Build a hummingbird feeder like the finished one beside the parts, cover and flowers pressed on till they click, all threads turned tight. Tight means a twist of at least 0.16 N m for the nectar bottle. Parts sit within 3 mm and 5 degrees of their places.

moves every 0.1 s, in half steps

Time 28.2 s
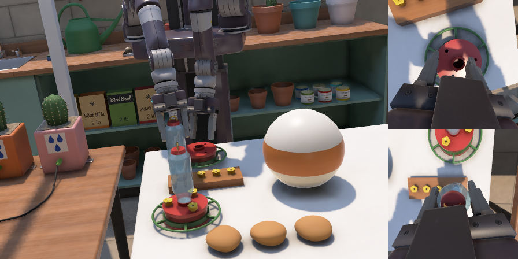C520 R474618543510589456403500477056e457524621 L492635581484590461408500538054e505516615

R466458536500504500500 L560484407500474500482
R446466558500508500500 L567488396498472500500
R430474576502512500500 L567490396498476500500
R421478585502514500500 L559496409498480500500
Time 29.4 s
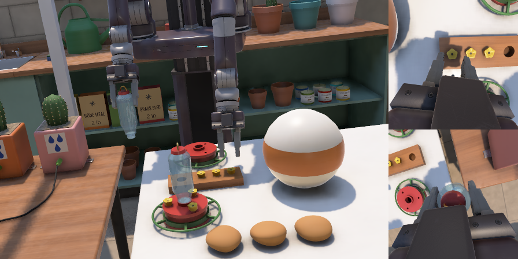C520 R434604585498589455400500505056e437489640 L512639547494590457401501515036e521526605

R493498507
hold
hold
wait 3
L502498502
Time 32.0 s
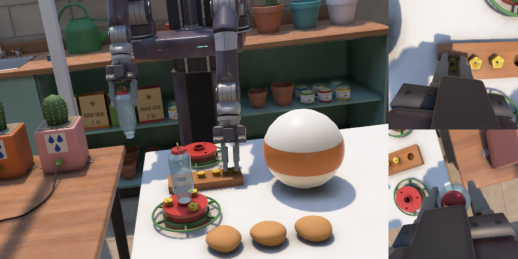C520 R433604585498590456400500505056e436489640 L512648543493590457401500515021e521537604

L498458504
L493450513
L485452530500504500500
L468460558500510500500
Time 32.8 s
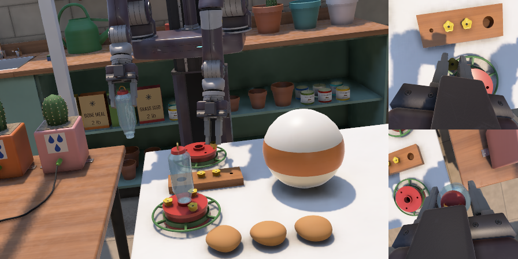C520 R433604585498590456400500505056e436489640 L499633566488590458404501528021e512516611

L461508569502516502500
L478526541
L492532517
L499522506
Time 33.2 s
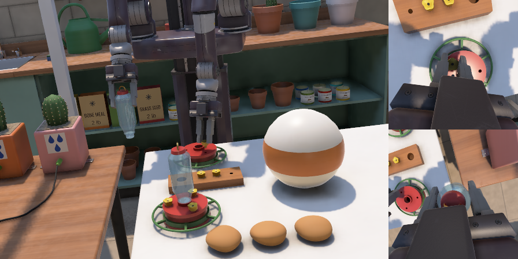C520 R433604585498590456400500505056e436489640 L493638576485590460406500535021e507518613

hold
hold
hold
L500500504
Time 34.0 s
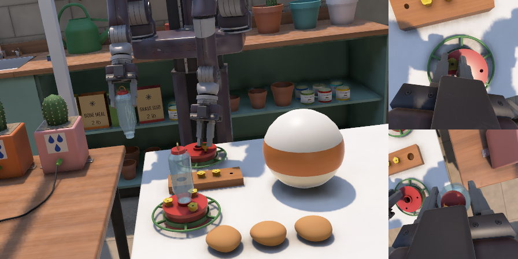C520 R433604585498590456400500505056e436489640 L493640577484590459406499535021e507521613

L500504500
L500504496
L500502496
L500502498
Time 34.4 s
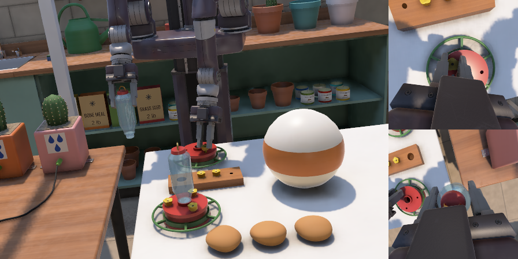C520 R433604585498590456400500505056e436489640 L493642576483590459406498535021e507522612

L500504500
L500506502
L500508502
L500508502
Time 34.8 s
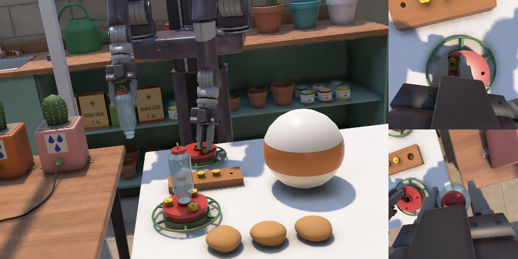C520 R433604585498590456400500505056e436489640 L493643576483590459406498535021e507524612

L500508502
L500512502
L500514502
L500498502
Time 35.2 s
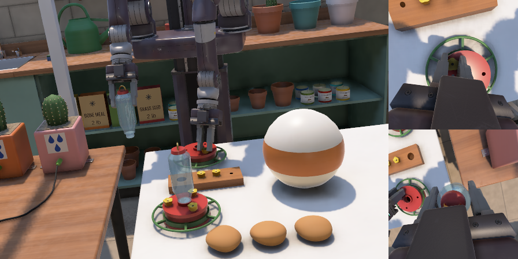C520 R433604585498589455400500505056e436489640 L493644576483589459406499535021e507525612

hold
hold
hold
hold
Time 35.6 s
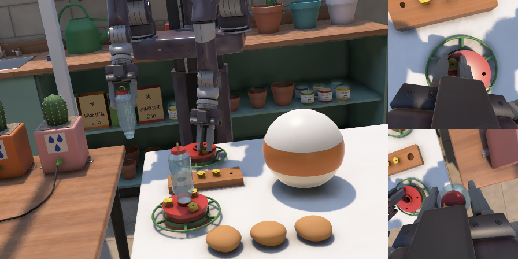C520 R433604585498590456400500505056e436489640 L493644576484590459406499535021e507524612

hold
hold
L500498502500500502510
hold
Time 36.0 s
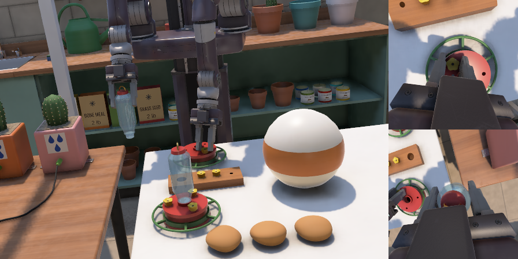C520 R433604585498590456400500505056e436489640 L493644576483590459406498535031e507524612

hold
hold
L500494502
L503478506
L505460506
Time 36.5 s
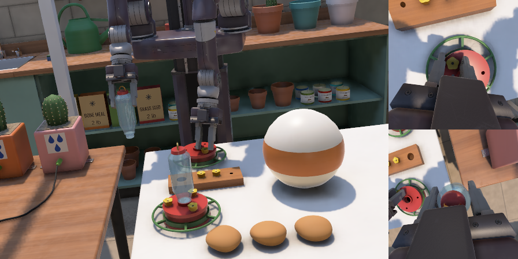C520 R433604585498590456400500505056e436489640 L493642576483590459406498535031e507522612

L511456487500496498500
L518460460500492498500
L528472425500488500500
L533482400500486500505
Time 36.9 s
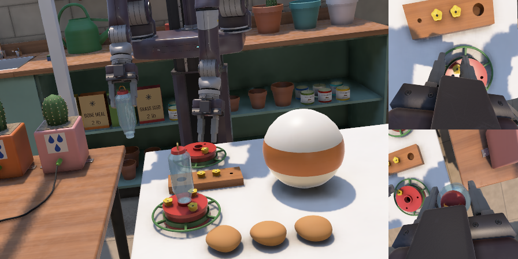C520 R433604585498590455400500505056e436489640 L497634567486590458405499530031e511516612

L530496402500488498500
L521506417500490498500
L510520445
L503528470498498500500
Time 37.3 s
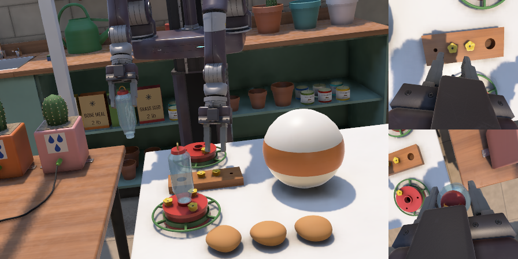C520 R433604585498590456400500505056e436489640 L502635549490590458403500523036e515523607

L501520488
hold
L500500502
hold
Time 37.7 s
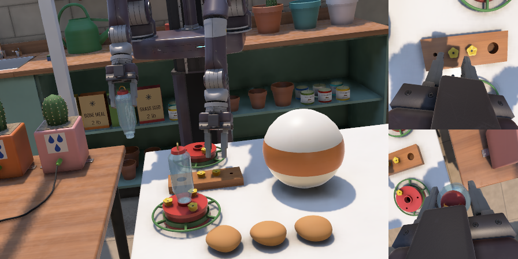C520 R433604585498590456400500505056e436489640 L502638548490590457403499523036e515526606

L500502502
L497514494
L495526488
L492530485500502498500
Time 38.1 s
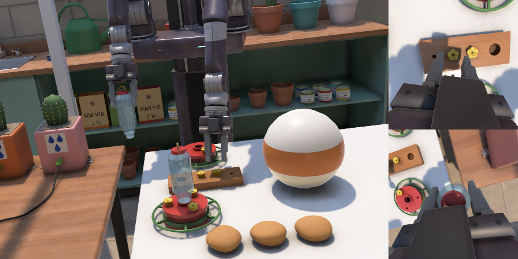C520 R433604585498590456400500505056e436489640 L501642546490590457403500523036e515530606

L495528487
L497526490
L497522492
L498512496
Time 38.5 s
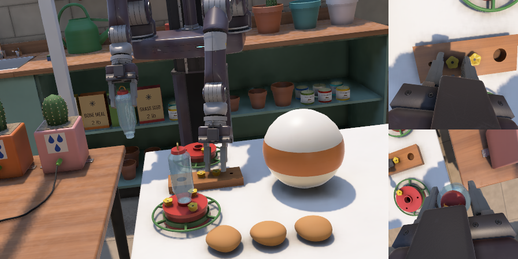C520 R433604585498590456400500505056e436489640 L500648543490590458403500524036e515538605

hold
hold
L500498502498500500464
hold
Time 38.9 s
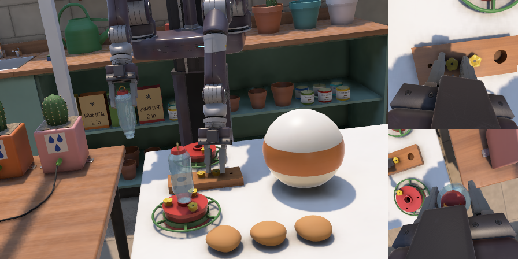C520 R433604585498590456400500505056e436489640 L500648543490590457403500524022e515539605

hold
hold
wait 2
L500478502
L500460504
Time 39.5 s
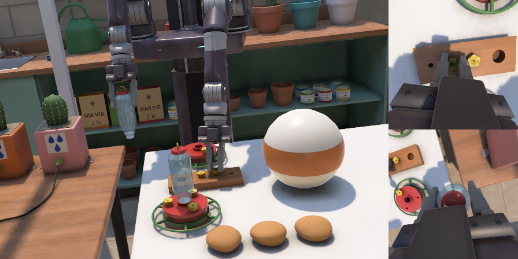C520 R433604585498590456400500505056e436489640 L500646543490590457403500524021e515537605

Re500502500 L493450513e494448499
Re500502502 L485452528500502500500e488444501
L470464556500508500500
L454476581500514498500
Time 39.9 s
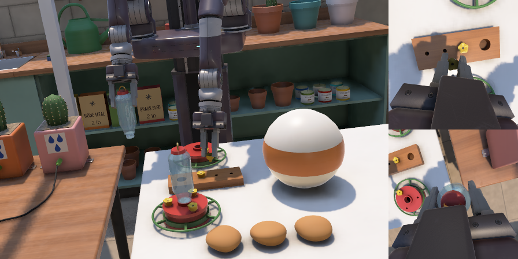C520 R433604585498590456400500505056e436489641 L496637551488589457404500528021e512525607

L448480598500520498500
L443482605502522500500
L441484607502524502500
L445486604502524500500
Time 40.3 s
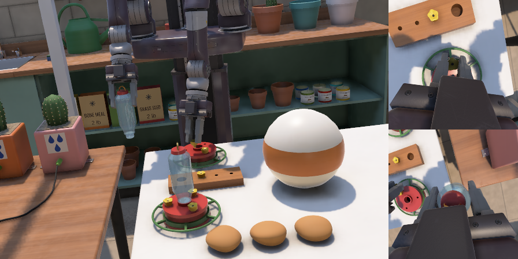C520 R433604585498590456400500505056e436489641 L483633574481590460410501543021e503516614

L453498588500520500500
L465514564500516502500
L480528536
L494534517
